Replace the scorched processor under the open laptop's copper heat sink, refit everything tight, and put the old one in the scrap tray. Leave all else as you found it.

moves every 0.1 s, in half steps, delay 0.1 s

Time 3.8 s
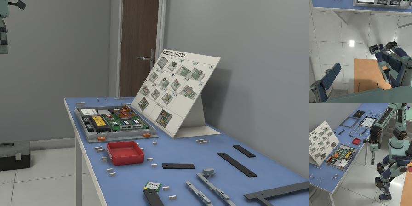C513 R364523497500600500565500424138e370418417

hold
B501502500
B505506500
B509511500
B514517500
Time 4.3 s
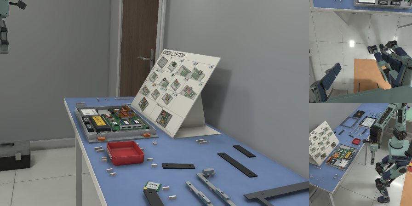C513 R363523500500600500565500424138e370418420

B518522501
B522527501
B525531500
B527533500
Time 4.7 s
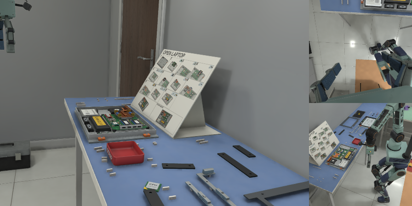C513 R363523514500600500565500424138e369418434

B528534501
B529536501
B529536501
B528535500
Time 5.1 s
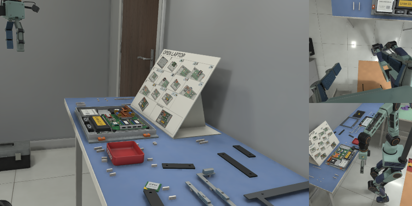C513 R362523534500600499565500424138e369418454

B527533500
B525530501
B522527501
B518522500
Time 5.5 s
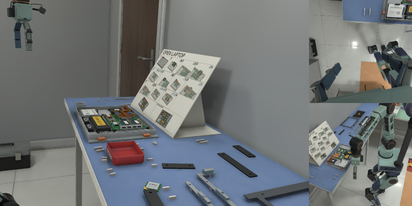C513 R361523552500600499566499425138e368418471

B514518500
B510512500
B505506500
hold
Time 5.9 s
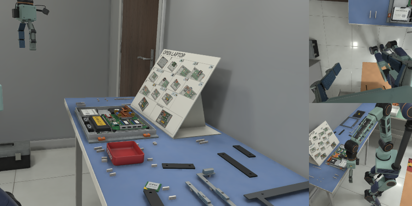C513 R361523559500600499566499425138e368418479

hold
hold
hold
R514504493500508500460
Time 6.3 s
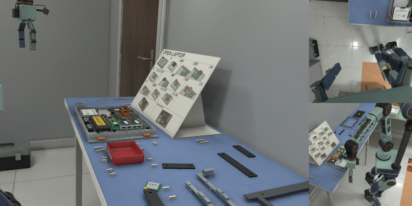C513 R361523559500600499566500425138e368418478

R531508485500518500460
R554514475500532500460
R572518467500542500460
R589522459500550500460
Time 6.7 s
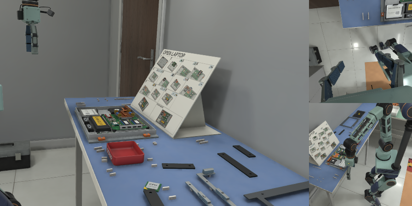C513 R372526554500600499547500412105e368417475

R594522456500554500460
R596524455500556498460
R594524456500554498460
R596524455500556500460
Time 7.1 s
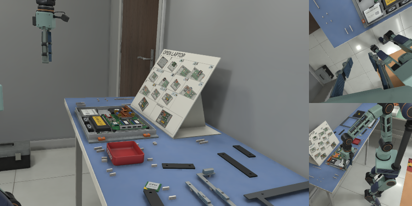C513 R393532544500600500508500400047e370417471

R596524456500556500473
R594526456499556498500
R596524456499554498500
R596524455500556498500
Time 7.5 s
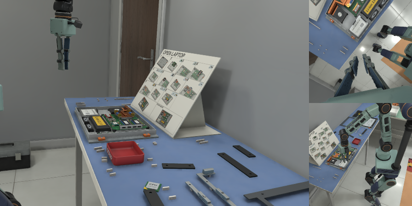C513 R413537534500600500466500406020e375418472

R596524455500556500500
R596524455500556500500
R596524456499554498500
R596524455499554498500
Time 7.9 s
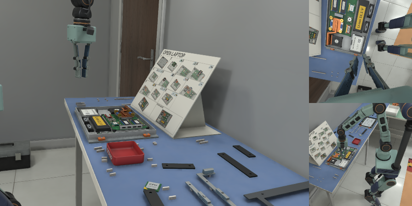C513 R434542524499600500430499428020e383420475

R594524456500554498500
R596524455500556498500
R594524456500554498500
R589522461500552498500
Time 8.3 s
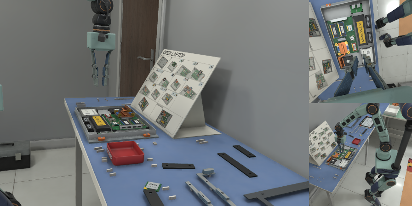C513 R455548514499600500407499463020e394424479

R580520463500546498500
R559514472500534498500
R537508483500522500500
R518504492499512498500
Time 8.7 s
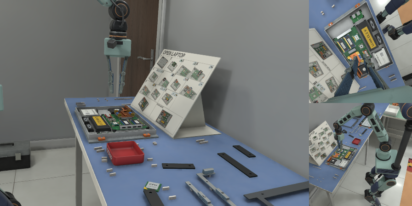C513 R468551508499600501401499489020e402429481

R507502498499504498500
R500500500
hold
hold
hold
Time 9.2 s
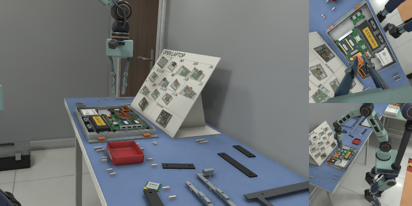C513 R469551507500600500400500491020e403429482

hold
R501510502500516500500
R501522504500534500500
R503536505500554500500
R505546505502570500500
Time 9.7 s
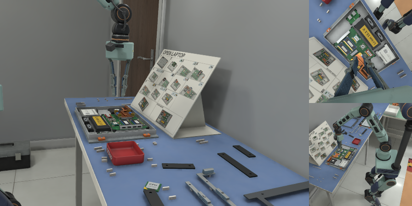C513 R469555508500600500401500515020e404431485

R504550507502576500500
R504546507500574500500e517524529
R502536507500558500500
R503526503500540500500
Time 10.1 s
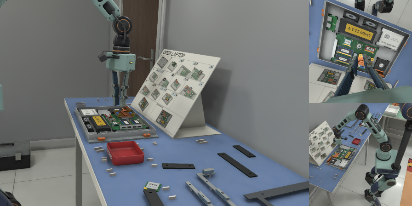C513 R470565510500600500422500562020e408436491

R501514502500522500500
R500506502500510500500
hold
hold
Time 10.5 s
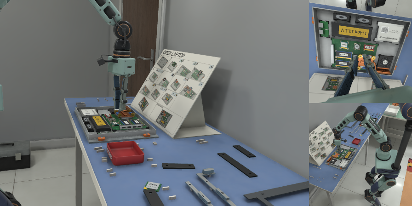C513 R470567510500600500429500571020e408437493

hold
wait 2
R502514499
R502528499
R500530500
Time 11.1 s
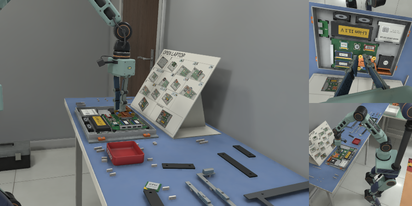C513 R471570510500600500429500570020e410439493

R498520500
R500508500
R500502500
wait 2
R500502500500500500480
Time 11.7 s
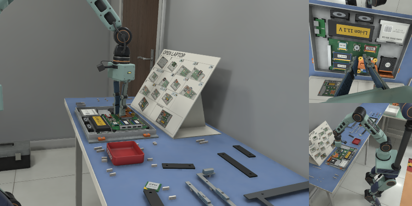C513 R470573510500600500429500570020e411440494

hold
hold
hold
hold
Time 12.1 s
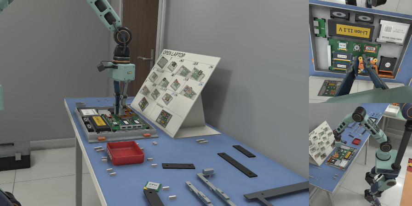C513 R470573510500600500429500570014e411440494

hold
hold
hold
R500502500500450500500
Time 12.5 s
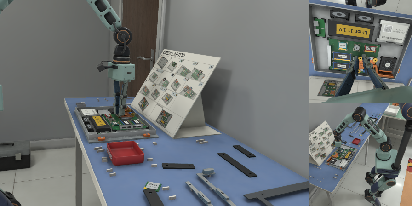C513 R470573510500600500429500570014e411440494

R500502500499400498500
R500502500499382498500
R500502500500382500500
R500502500500382500500
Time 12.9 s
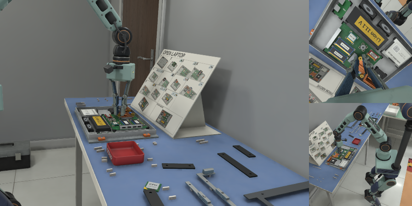C513 R471573510500600500400500497014e414439488

R500502500500380500500e521498458
R500502500500378500500
R500502500500382500500
R500502500500382500500
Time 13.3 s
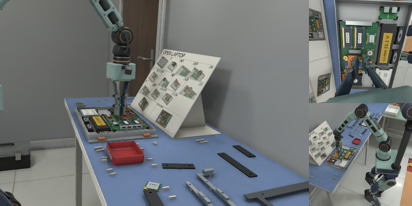C513 R471573510500600500439500421014e418439479

R500502500498380500500
R499502498498380500500e521506460
R499502498500378500500
R499502498500382502500
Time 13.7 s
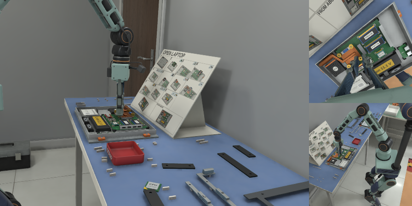C513 R471573510501600500514500401014e421439474

R499502498498382500500
R499502498498380500500
R499502498498382500500
R499502498498382501500e523520458
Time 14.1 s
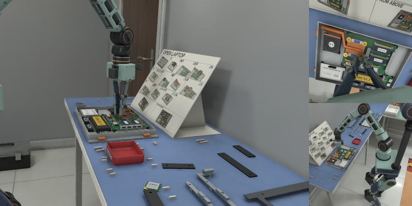C513 R471573510501600500591500459014e426442464

R499502498498382501500
R499502498500382500500
R499502498500382500500
R499502496500380500500
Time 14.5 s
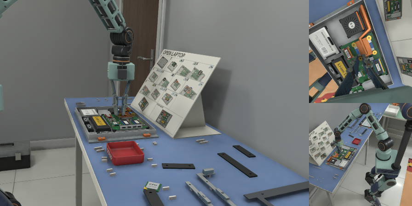C513 R471572510500600500590500545014e430446455

R499502496498380500500
R499502496498380500500e523532460
R499502496498382500500
R499502496500380502500
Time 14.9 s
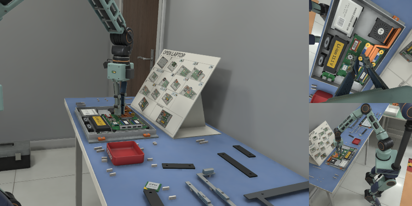C513 R470572510501600500520499598014e434452447

R499502496498388501500
R499502498498414500500
R499502498500450500510
R499502498500476500506
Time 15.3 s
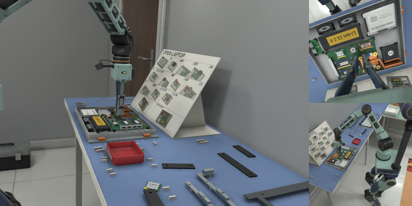C513 R470572510500600501458500591017e437457443

R500502498
hold
hold
hold
R500500500500550502500e497492512
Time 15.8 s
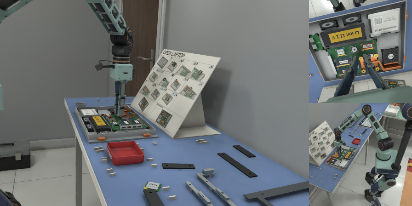C513 R470572510500600501455500589020e437457442

R500500500500598502500
R501498502500618500500
R502498500500618500500e483470533
R500500500500620500500
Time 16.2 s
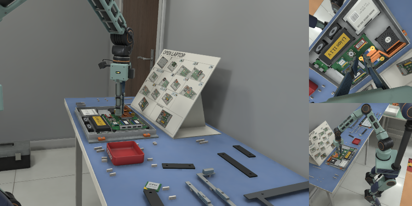C513 R470572510500600500532500595020e434451448

R500500500500618500500
R500498502500614500500
R500498500500616500500e483480533
R500500500500616500500
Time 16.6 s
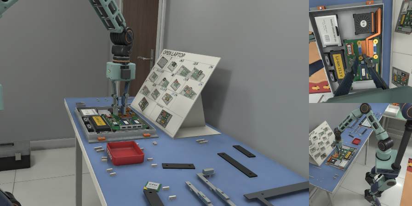C513 R470572510500600500593500536020e430446456

R500500500500618500500
R500500502500616500500
R502500500502616500500
R500500500502618500500
